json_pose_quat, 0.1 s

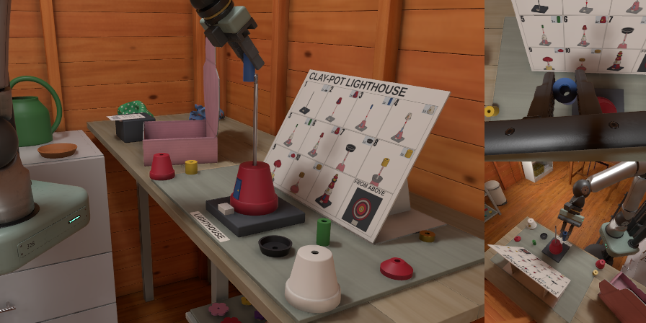R 544 213 311, 38 52 -77, 80 -60 0, 22. Base. Camera 838 -708 392, -31 91 -29, 95 33 1
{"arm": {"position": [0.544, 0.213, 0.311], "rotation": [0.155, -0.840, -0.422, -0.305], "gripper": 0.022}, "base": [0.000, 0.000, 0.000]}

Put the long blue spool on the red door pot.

{"arm": {"position": [0.563, 0.174, 0.339], "rotation": [0.129, -0.872, -0.351, -0.317], "gripper": 0.000}}
